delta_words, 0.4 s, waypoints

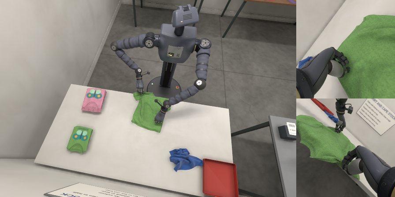R -55 1271 660, 5 93 -37, 13 -37 -92, 0, tips 15 41 122, 21 57 125, 4 57 125, -13 53 122, -27 54 109. L 98 1283 370, 0 100 0, 57 0 82, 9, tips 15 -36 124, 21 -60 125, 4 -60 125, -12 -56 122, -28 -58 109. Base. Camera 1298, 0 91 42, 100 -1 0

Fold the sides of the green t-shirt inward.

R left 3 down 6 away 11 tipnear 1 cw 2 close 1t500505498i500495498m500499499r500500500l500500500 L down 1 tipaway 0 open 1t500500500i500499500m500499500r500500500l500500500
